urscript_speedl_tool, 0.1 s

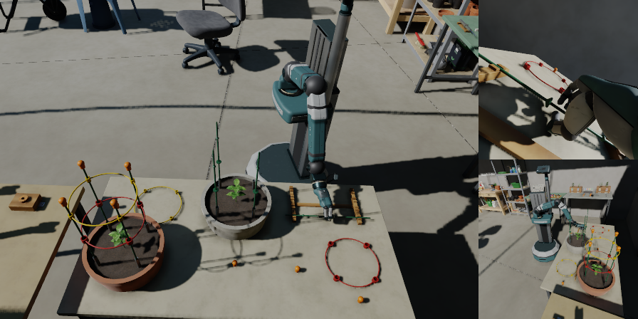R 417 1260 878, 17 90 -39, -3 -39 -92, 8, tips 17 30 107, 18 64 108, 6 43 74. Base. Camera 1911, 1 71 70, 100 -2 0

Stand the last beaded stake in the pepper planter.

speedl(in_tool([0.000, 0.000, 0.000, 0.00, 0.00, 0.00]), a=5)
rq_move(252)
set_thumb([0.000, 0.000, 0.000])
set_index([0.000, 0.000, 0.000])
set_middle([0.000, 0.000, 0.000])
set_base([0.000, 0.000, 0.00])
